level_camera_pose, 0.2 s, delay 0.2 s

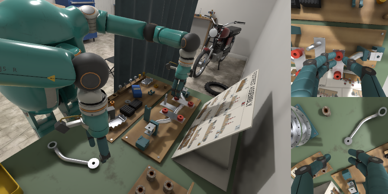R -92 377 273, 0 100 1, -51 -1 86, 43, tips 0 -31 146, 12 29 146, -12 29 147. L 190 398 616, 1 100 0, 54 0 84, 13, tips 0 15 145, 12 -16 146, -12 -15 147. Base. Camera 1346, 5 57 82, 100 -9 0
R477594318500600501449499586043t500500500i500500500m500500500 L547599404501600500554500584013t500500500i500500500m500500500 B500500500

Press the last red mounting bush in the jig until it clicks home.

L547600404501600500554500584006t500497500i500502501m500504500
